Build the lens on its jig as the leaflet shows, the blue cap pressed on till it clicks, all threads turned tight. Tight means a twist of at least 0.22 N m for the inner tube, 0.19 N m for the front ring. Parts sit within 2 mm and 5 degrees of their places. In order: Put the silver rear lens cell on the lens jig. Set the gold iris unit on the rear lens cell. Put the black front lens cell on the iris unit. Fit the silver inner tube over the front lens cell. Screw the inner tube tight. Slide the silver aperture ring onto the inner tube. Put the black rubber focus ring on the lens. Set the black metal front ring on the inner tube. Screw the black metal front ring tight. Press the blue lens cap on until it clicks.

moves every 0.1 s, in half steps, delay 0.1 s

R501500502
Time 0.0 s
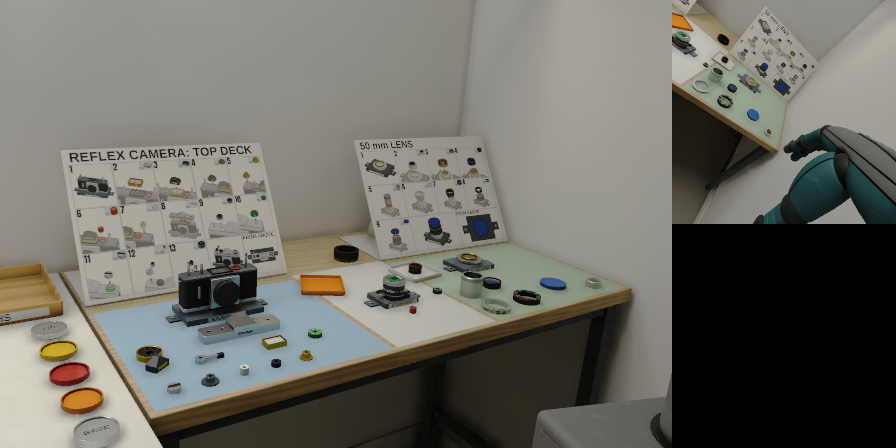C516 R674551497500600500473500596081t513490603i518589604m503590605e627511420

B504501503
B513502510
B526504520
B540507529
B551510537
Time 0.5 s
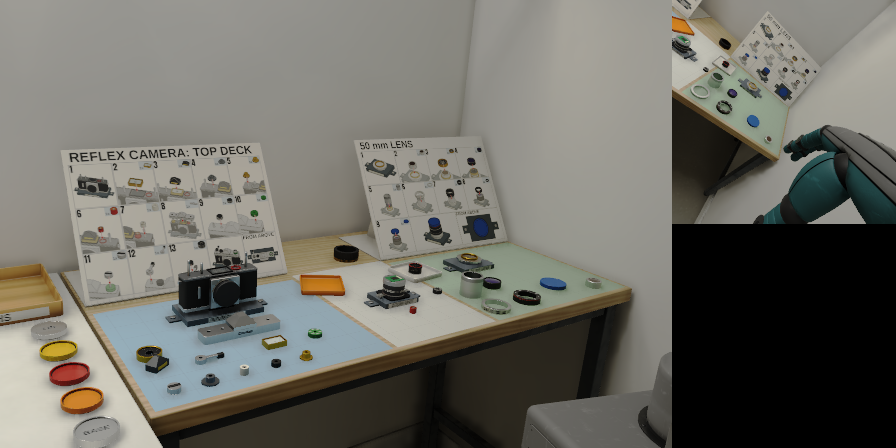C516 R666551508500600500469500595081t513490603i518589604m503590605e622511429

B558512543
B562513547
B564513549
B563512547
R498500501 B558511543
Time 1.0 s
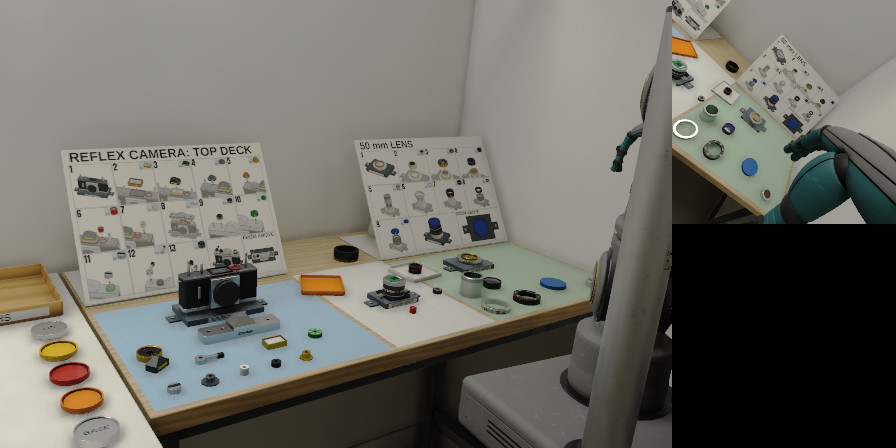C516 R636551537500600500455500589081t513490603i518589604m503590605e607511450

B550510537
B539508530
B527505521
B513502510
hold
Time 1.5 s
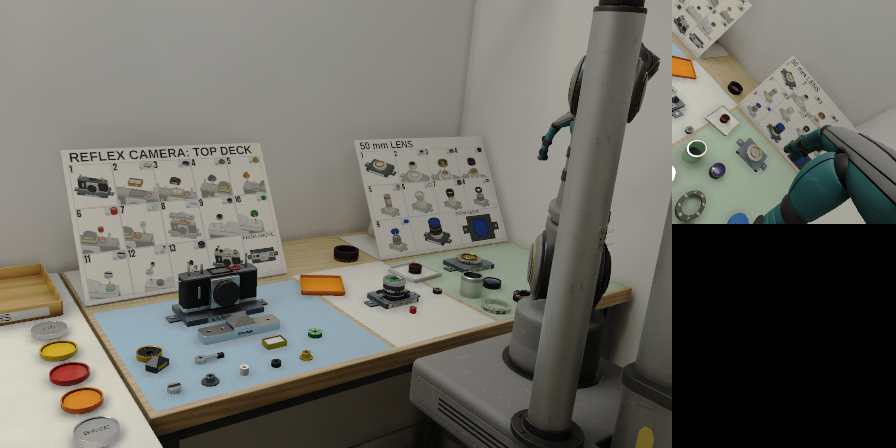C516 R612551557501600500445500584081t513490603i518589604m503590605e591511468

hold
hold
hold
hold
hold
R516500514t500504501i500496501m500496500
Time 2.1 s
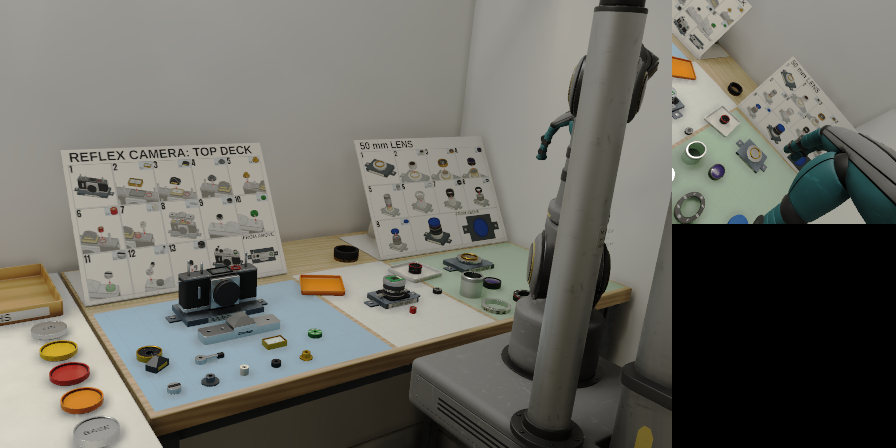C516 R612551556500600500445500584081t513490603i518589604m503590605e591511468

R536500527500502500500t500510501i500490501m500490500
R567500550500506500500t500511501i500488501m500488500
R592500567500510500500t500513500i500488500m500488500
R611504581500512500500t500511500i500490500m500488500
R618514586500512500500i500496500m500497500
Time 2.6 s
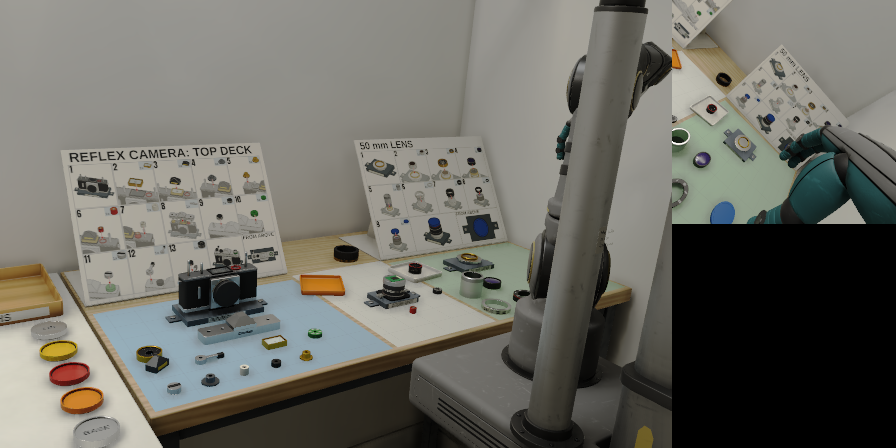C516 R628551567500600500449500586057t513505605i518573605m503575605e596513484

R611544578502514499500t500502500m500499500
R598580568502516499500t500503500i500499500m500499500
R574612553502516499500t501515498i500491499m500494499
R555632541502516499500t500501500i500499500m500498500
R537646529502516499500t500506500i500496500m500497500
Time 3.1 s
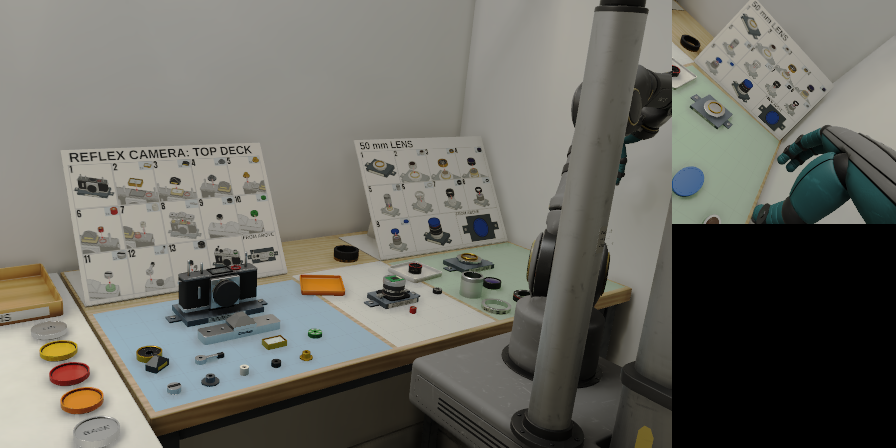C516 R648568581500600500459500591040t513516604i518567605m503570605e607522503

R526650519502516499500t499493500i500503500m500500501
R517654513500516500500
R510652508500514500500t500495500
R506646506499512498500
R504632502501510497500
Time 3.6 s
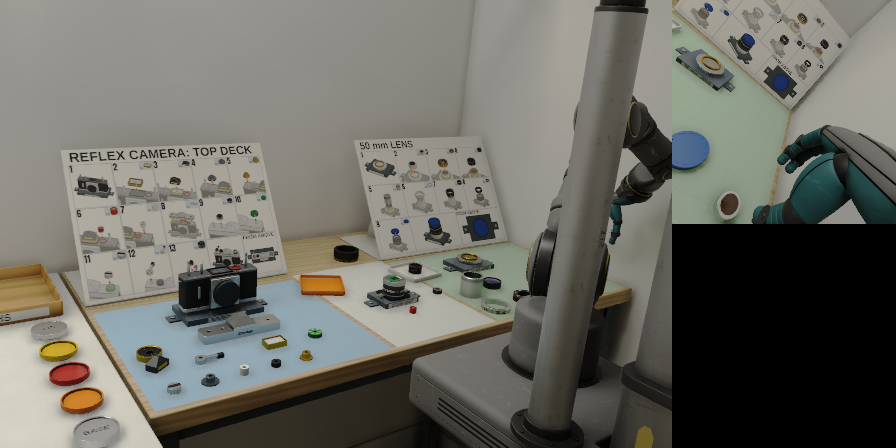C516 R652599584499600500469500595048t512509604i518570605m503570606e610526508

R501604502501508497500
R500572500
R497538499
hold
hold
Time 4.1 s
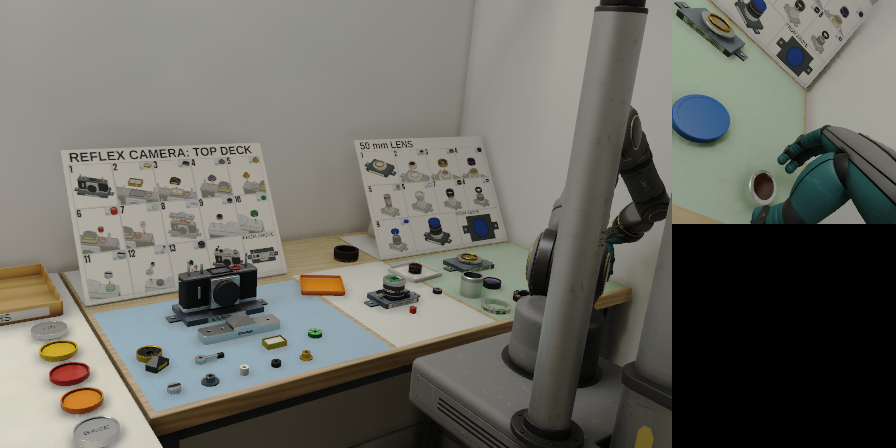C516 R653618584500600500473500596048t513509604i518570605m503570606e614532513

hold
hold
hold
R499498503
R498498504
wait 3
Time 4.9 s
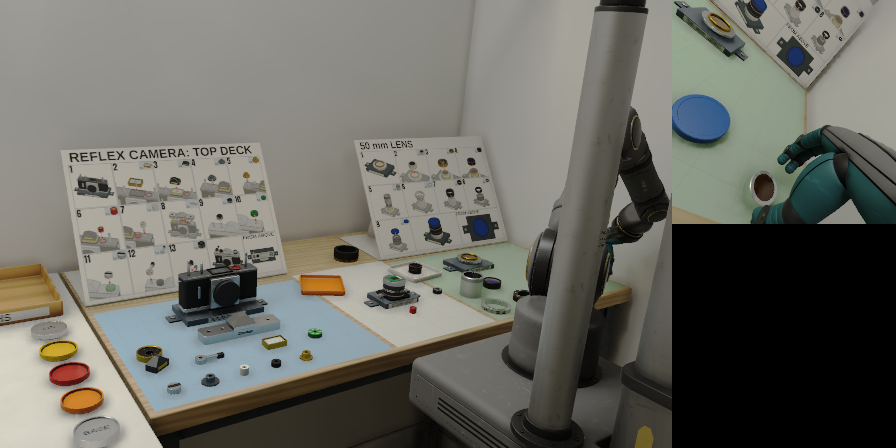C516 R652618585500600500473500596048t513509604i518570605m503570606e614532513

hold
R499502498
R496506498
R495510496
R496512498
R497510499
R498510501
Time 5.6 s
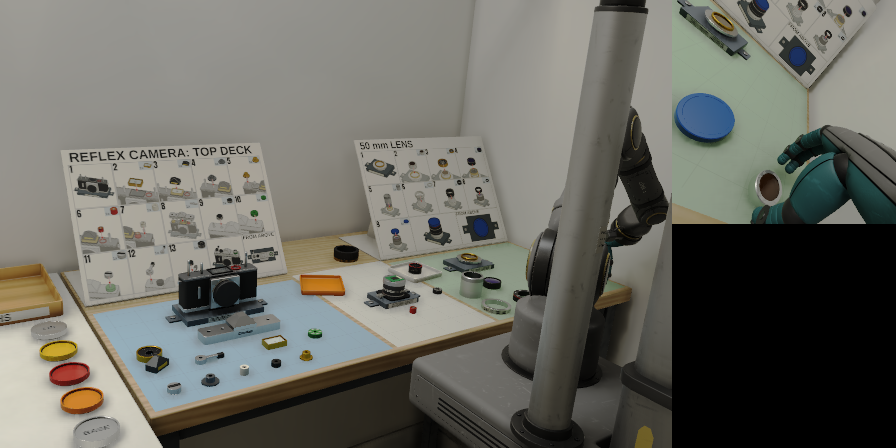C516 R652619584500600500473500596048t513509604i518570605m503570606e614532513

R498510501
R500512500
R500512500
R500512500
R498512501
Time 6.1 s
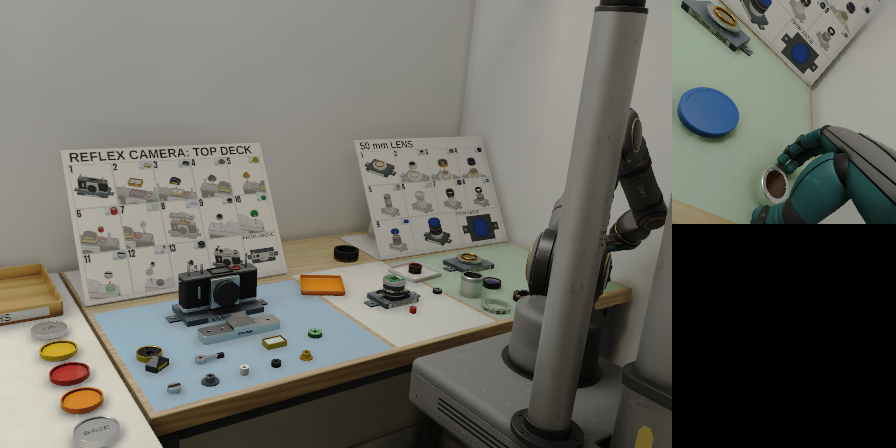C516 R652622584500600500473500596048t513509604i518570605m503570606e615533514

R498514501
R498514501
R500498500m500501500
hold
hold
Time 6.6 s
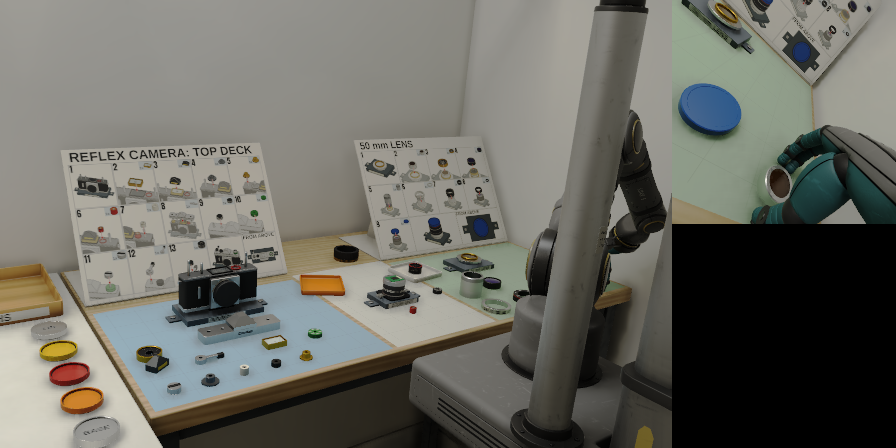C516 R652623584501600500473500596048t513509604i518570605m503569605e615533514

hold
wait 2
R497494499t500506500i500494500m500494500
R497490499t500512500i500489500m500489500
R498490501500502500500t500512500i500488500m500488500
R498496501500504500500t500511500i500488500m500488500
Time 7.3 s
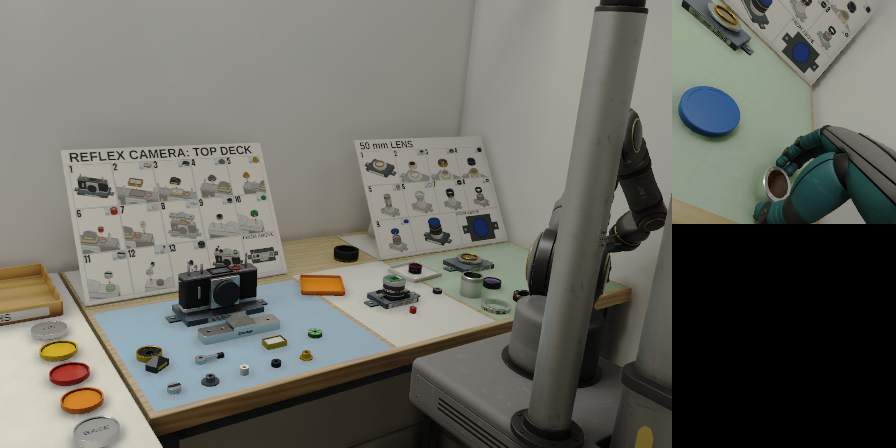C516 R652622584500600500473500596035t513515605i518563605m503563605e615533513

Rt500503500i500501500m500495500
Rt500503499i500498499m500500499
R500500500t501511497i500495498m500499498
Rt501516496i499490498m500496498
Rt501516496i499490498
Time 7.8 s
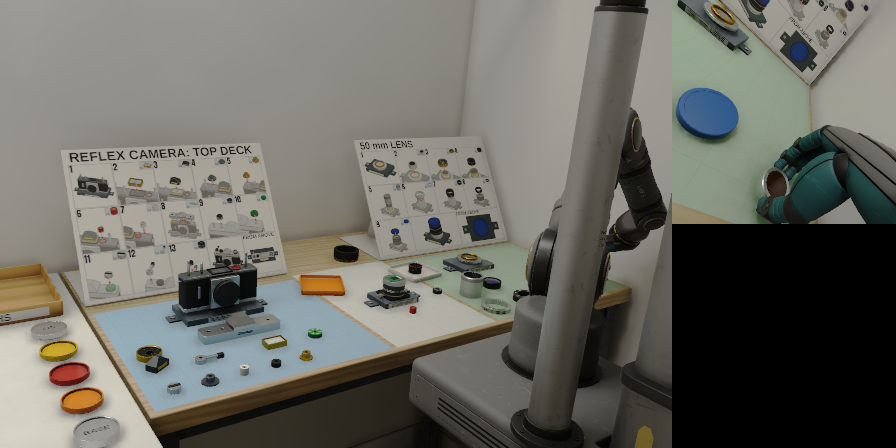C516 R652622584500600500474500597029t513518604i518560605m503559605e614532513

R500496500t501516496i499489497m500493498
R498482501
R494462502i500489497
R475438509
R449426516
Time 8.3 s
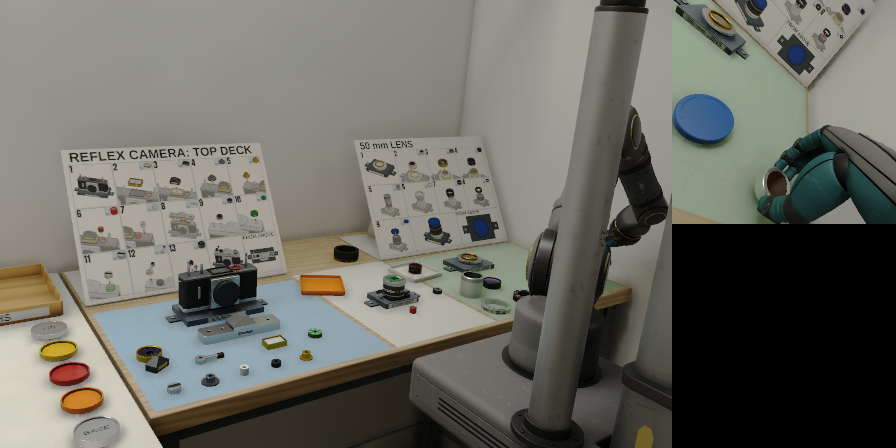C516 R651618584501600500474500597027t513519604i518559605m503559605e613531513

R414434529
R388454536
R370476542
R364490544499500503500
R363496545
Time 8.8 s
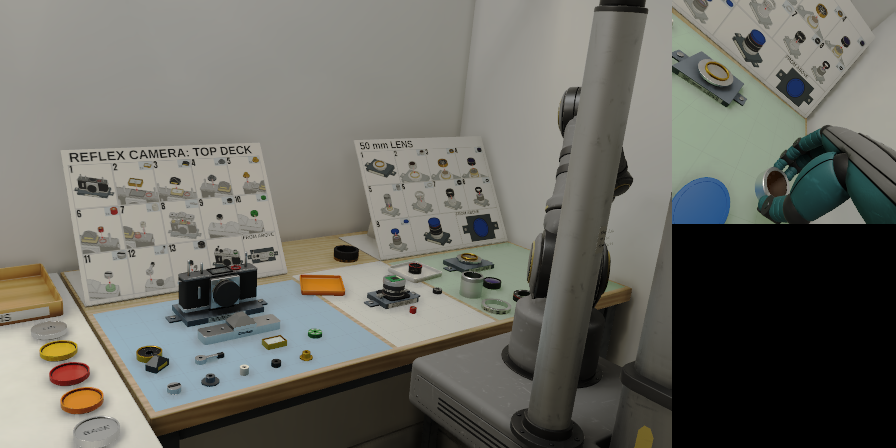C516 R627606592500600500474500597027t513519604i518559605m503559605e601523508

R363500545
R363500545
R364500544
R374504540
R389510535
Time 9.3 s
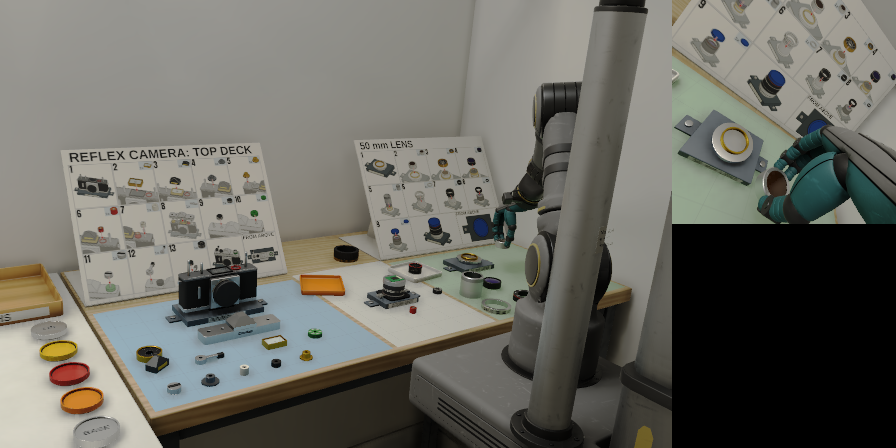C516 R596607602500600500474500597027t513519604i518559605m503559605e590523510

R422516526
R451520517
R477516508
hold
hold
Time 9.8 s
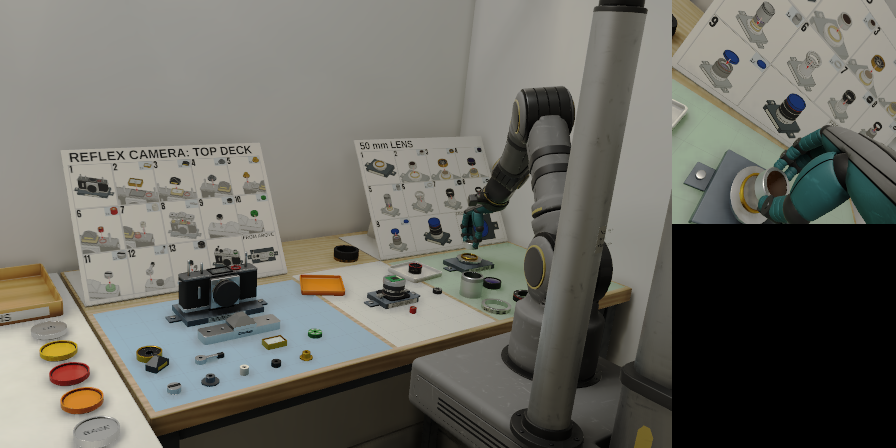C516 R585610605500600500474500597027t513519604i518559605m503559605e586526513

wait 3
R502500499
R504500500
hold
hold
R500500500
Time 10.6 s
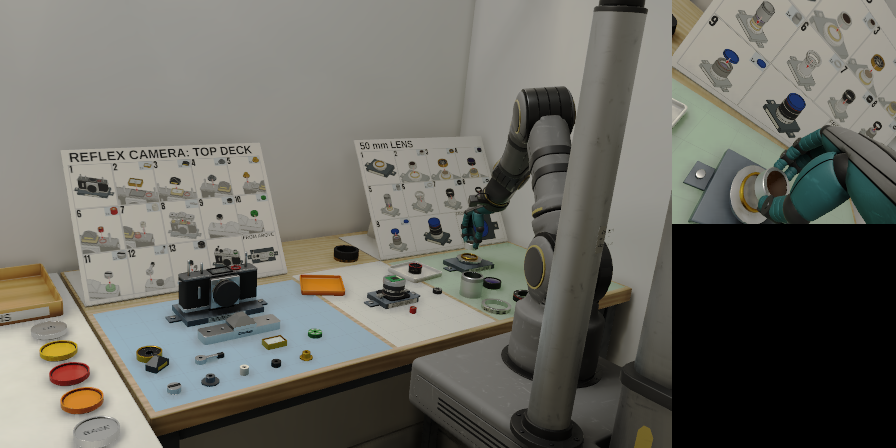C516 R586610605499600500474500597027t513519604i518559605m503559605e586526513

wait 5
R500502500
R498506501
R498510501
R498510501
R498510501
R498510501t500516496m501494498
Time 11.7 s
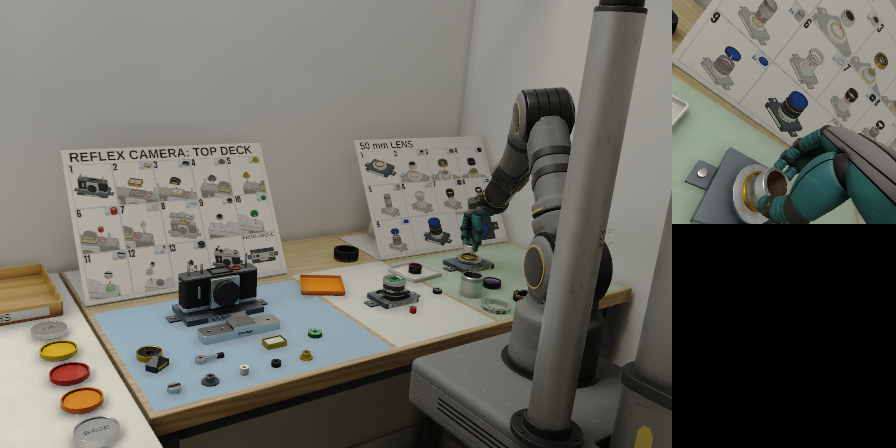C516 R585612605500600500474500597027t513519604i518559605m503559605e586526513

R498512501499500498500
R498512501
R498512501
R498510501
R500510500
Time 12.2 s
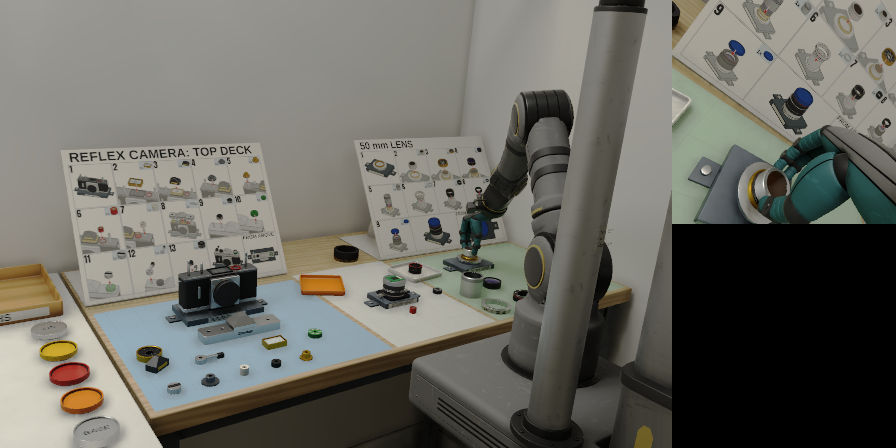C516 R585614606500600500474500597027t512519604i518559605m503559605e586527515

R500512500
hold
R500506500
hold
hold
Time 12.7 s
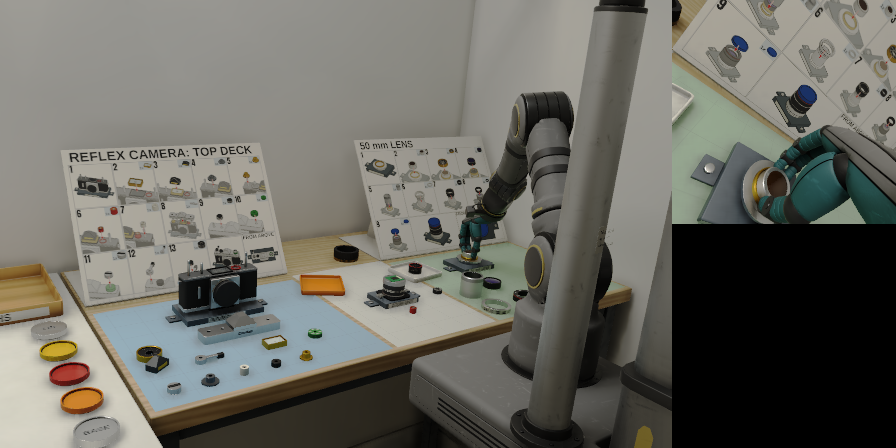C516 R585616606500600500474500597027t512519604i518559605m503559605e586528515

R500500500
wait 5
R500500500500502500500t501511497i499493498m500496499
R500500500500504500500t500503500i500498500m500499500
Rt500499500i500501500m500501500
Rt500499500i500501500m500502500
R500500500t500499500i500502500m500502500
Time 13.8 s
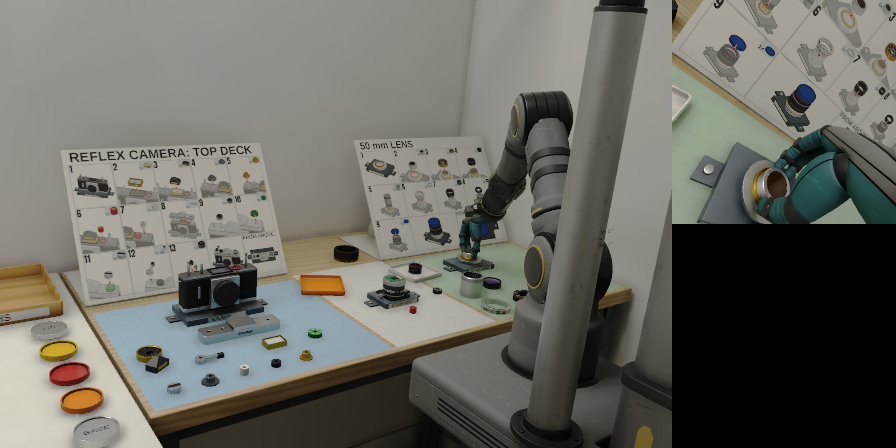C516 R585616606500600500476500597031t512517604i518560605m503560605e586528515

R500498500t500498500i500502500m500502500
R500492500t500494500i500507500m500506500
R500482500t501489500i500511500m500511500
R499466498500498500500m500510500
R494450494500494500500t501494500
R471432476500488500500
